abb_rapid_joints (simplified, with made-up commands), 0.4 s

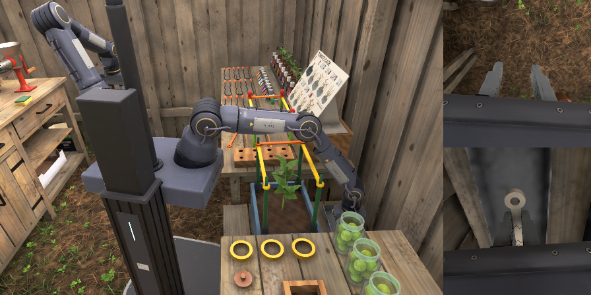R joints 76 79 -21 44 28 39 -107, 141 -732 608, 3 -2 -100, -21 98 -3, 12. L joints 21 2 7 116 -23 59 -3, 337 332 1049, 0 0 -100, 0 100 0, 40. Torso joints 568. Base. Camera -787 -510 1561, 81 25 -53, 26 -96 -6
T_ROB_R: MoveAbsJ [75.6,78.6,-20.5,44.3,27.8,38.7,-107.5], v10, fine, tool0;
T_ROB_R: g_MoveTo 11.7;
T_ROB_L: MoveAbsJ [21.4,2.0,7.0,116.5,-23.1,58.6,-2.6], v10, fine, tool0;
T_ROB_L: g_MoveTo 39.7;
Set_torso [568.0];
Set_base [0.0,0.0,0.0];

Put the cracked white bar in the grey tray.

T_ROB_R: MoveAbsJ [76.2,81.5,-20.4,40.9,27.6,38.9,-106.8], v50, fine, tool0;
T_ROB_R: g_MoveTo 0.0;
Set_base [0.0,-0.1,0.0];
